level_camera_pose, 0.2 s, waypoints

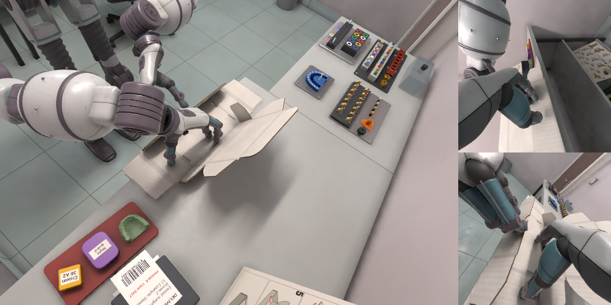R 13 627 387, 16 98 -14, 73 -3 68, 119, tips 22 -13 150, 30 123 156, 6 130 155. L -38 595 489, 77 53 -35, 37 9 93, 29, tips 22 -33 153, 30 -83 154, 6 -82 154. Base. Camera 1498, 15 85 51, 98 -18 0
R503657347516598486573497568119t500500500i500500500m500500500 L491649372577553465537509593029t500500500i500500500m500500500 B500500500

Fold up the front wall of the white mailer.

R503660346516598487573498568104t503504501i501490502 L496649369573560466537508593030m499496501
